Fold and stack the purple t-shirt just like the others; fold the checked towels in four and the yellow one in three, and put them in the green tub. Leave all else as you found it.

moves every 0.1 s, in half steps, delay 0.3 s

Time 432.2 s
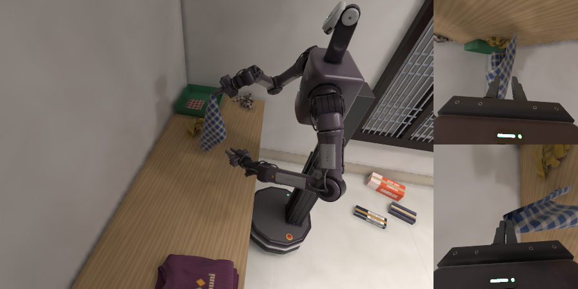C544 R503666523420557517556582488003e600678569 L527727475447526581416500445026e618675377

hold
hold
hold
hold
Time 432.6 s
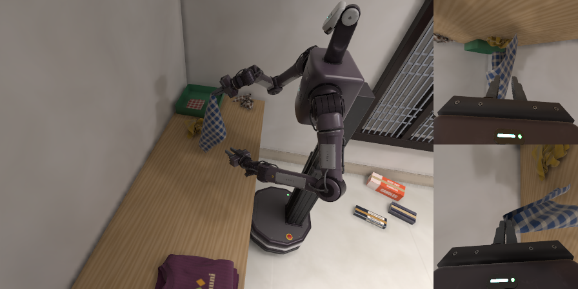C544 R503666523420557517556582488003e600678569 L527727475447526581416500445026e618675377

hold
hold
hold
hold
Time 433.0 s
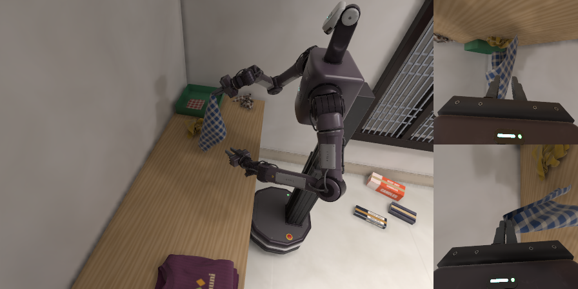C544 R503666523420557517556582488003e600678569 L527727475447526581416500445026e618675377

hold
hold
hold
hold
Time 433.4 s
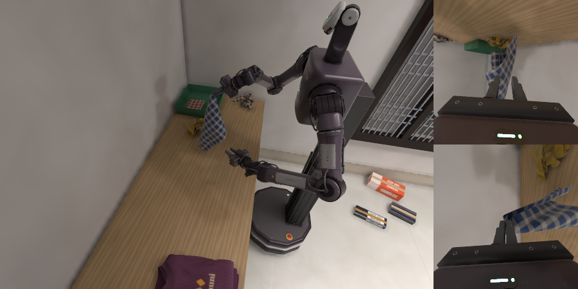C544 R503666523420557517556582488003e600678569 L527727475447526581416500445026e618675377

hold
hold
hold
hold
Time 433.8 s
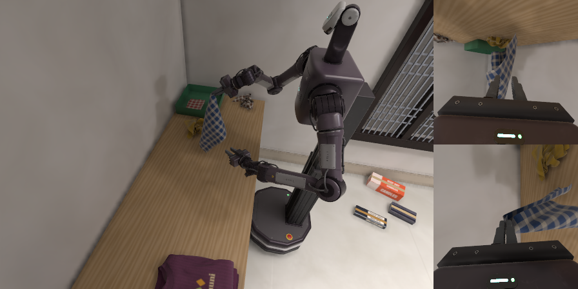C544 R503666523420557517556582488003e600678569 L527727475447526581416500445026e618675377

hold
hold
hold
hold
